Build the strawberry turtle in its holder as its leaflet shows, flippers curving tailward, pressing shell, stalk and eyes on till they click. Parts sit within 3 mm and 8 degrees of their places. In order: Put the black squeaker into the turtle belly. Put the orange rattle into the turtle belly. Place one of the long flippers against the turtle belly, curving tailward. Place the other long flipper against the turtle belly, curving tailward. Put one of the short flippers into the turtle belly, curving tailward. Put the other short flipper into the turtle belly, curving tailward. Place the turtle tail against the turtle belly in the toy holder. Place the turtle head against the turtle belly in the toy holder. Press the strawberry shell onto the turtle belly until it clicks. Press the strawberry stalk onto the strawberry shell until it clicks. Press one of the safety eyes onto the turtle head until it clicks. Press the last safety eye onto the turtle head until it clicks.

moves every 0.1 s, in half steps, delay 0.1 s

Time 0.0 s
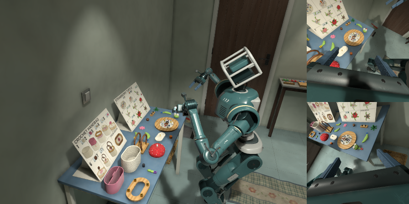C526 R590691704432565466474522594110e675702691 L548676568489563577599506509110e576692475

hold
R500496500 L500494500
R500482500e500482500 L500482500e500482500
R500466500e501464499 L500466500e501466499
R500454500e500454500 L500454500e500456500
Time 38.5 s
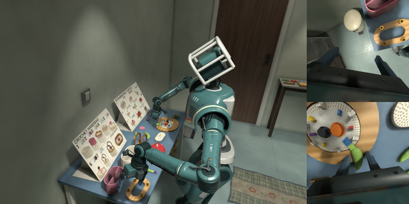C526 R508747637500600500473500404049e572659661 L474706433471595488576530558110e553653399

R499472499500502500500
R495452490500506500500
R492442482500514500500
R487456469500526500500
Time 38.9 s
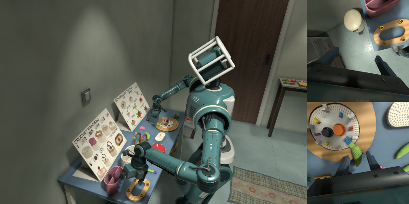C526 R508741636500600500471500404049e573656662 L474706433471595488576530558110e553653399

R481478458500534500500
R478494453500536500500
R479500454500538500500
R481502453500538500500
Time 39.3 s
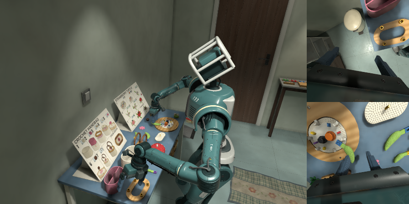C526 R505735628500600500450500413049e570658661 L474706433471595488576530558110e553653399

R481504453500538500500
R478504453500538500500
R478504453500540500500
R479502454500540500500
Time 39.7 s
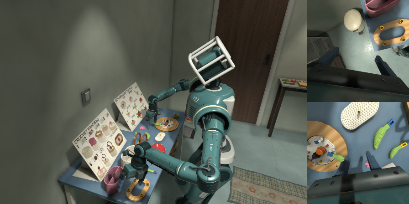C526 R500735618500600500428500431049e563664658 L474706433471595488576530558110e553653399

R481502453499538501500
R481502453500538503500
R479502454501536501500
R481504458500534500500
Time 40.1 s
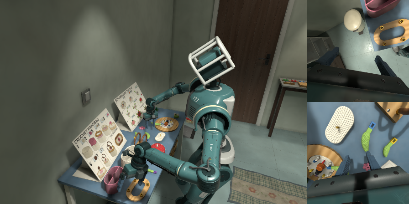C526 R496736608500600500411500454049e556669653 L474706433471595488576530558110e553653399

R484504464500530500500
R489506471500524500500
R489508476500518500500
R494514486500512500500
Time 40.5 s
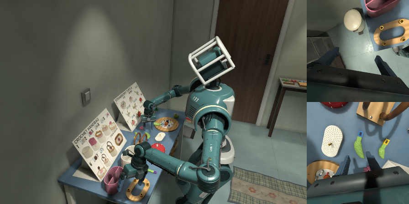C526 R493736600500600500403500475049e551674648 L474706433471595488576530558110e553653399

R497516494
R501510499
R500504500
hold
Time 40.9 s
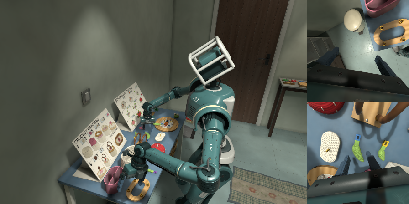C526 R492739598500600500402501481049e549676646 L474706433471595488576530558110e553653399

R500500500
hold
R501506501
R503516503499498501500
R504530504499496501500
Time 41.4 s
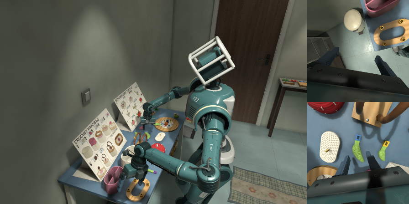C526 R492740598500600500402500480049e549676646 L474706433471595488576530558110e553653399

R504538504500496500500
R501536501
R501530501
R500522500
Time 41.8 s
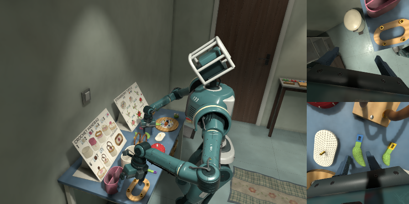C526 R492747599500600500402500479049e551678646 L474706433471595488576530558110e553653399

R500514500
R500506500
hold
hold
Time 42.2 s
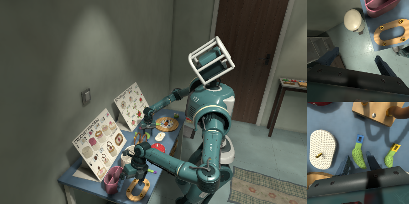C526 R493750599500600500402500478049e551679645 L474706433471595488576530558110e553653399

R500500500500500500460
R500500500500500500460
R500500500500500500460
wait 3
R500500500500500500460
R500500500500500500462
hold
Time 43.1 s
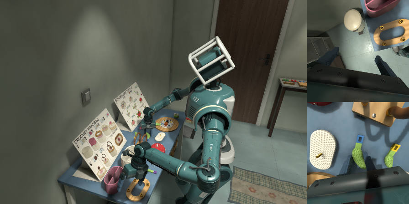C526 R493750599500600500402500478030e551679645 L474706433471595488576530558110e553653399

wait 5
R500498500
R500486500
R500468500
R504448501500506503500
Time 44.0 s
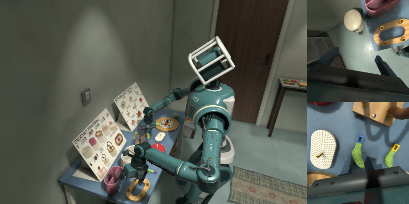C526 R493749599500600500402500478029e551678645 L474706433471595488576530558110e553653399

R510436504500514503500
R517450511502524504500
R525472514502532507500
R530490514502536507500
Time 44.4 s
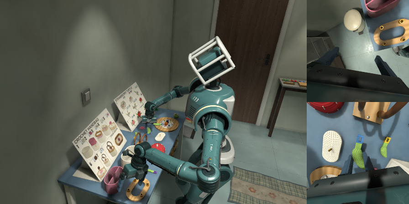C526 R495737600497600501401497488029e553674649 L474706433471595488576530558110e553653399

R530496514500538508500
R529500516499538507500
R529502516499538507500
R529500516499538507500
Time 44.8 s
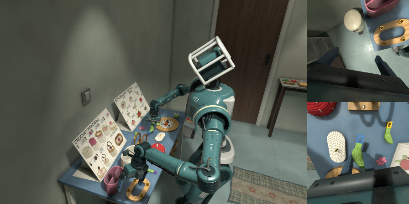C526 R501736603492600502402492516029e560672653 L474706433471595489576530558110e553653399

R529500516500536508500
R529500516499536510500
R529500516498536509500
R529500516498538509500
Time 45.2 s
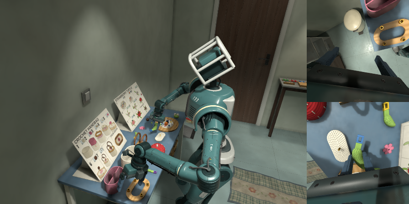C526 R507736606488599505409487539029e568669657 L474706433471595489576530558110e553653399

R529500516498538509500
R531500517495536509500
R532500516495536509500
R530500514495538506500
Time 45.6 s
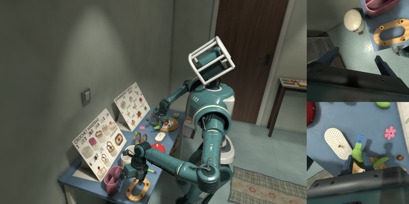C526 R513736610483598507424483563029e575665660 L474706433471595488576530558110e553653399

R530500514493538502500
R532500516492538500500
R533500514491536498500
R533500514493536496500
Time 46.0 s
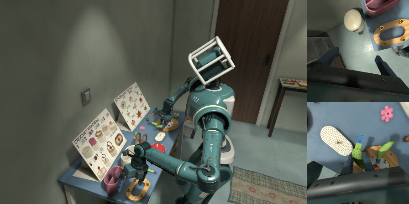C526 R520736614482598507449485585029e580659662 L474706433471595488576530558110e553653399

R533500514491538495500
R533500514491538495500
R532500516493536496500
R533500514494536495500
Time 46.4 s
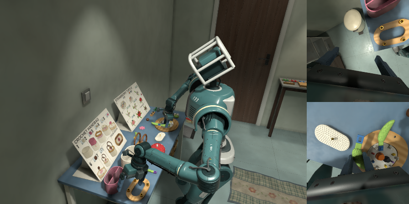C526 R528736617487599505474492596029e584652663 L474706433471595488576530558110e553653399

R533500514493538493500
R533500514493538493500
R533500514494536495500
R533500514495538493500
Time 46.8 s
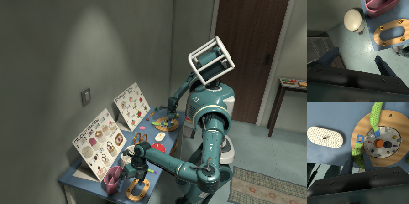C526 R535736620492600503501497600029e587645664 L474706433471595488576530558110e553653399

R533502514495536493500
R530504514497534494500
R526508513498530496500
R520518508498522496500
